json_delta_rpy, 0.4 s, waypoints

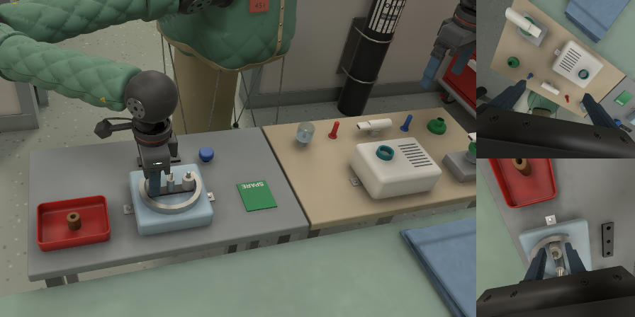R 562 -633 74, 0 0 -100, -94 33 0, 37. L 742 -21 252, 0 0 -100, 0 -100 0, 110. Camera 1117 -939 752, -53 50 -68, 59 79 12

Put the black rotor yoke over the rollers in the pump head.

{"right": {"position": {"x": -8.3, "y": 6.8, "z": 46.7}, "rotation": {"roll": 0.0, "pitch": -0.1, "yaw": 0.1}, "grip": 0.36}, "left": {"position": {"x": -0.2, "y": 0.3, "z": -0.1}}}
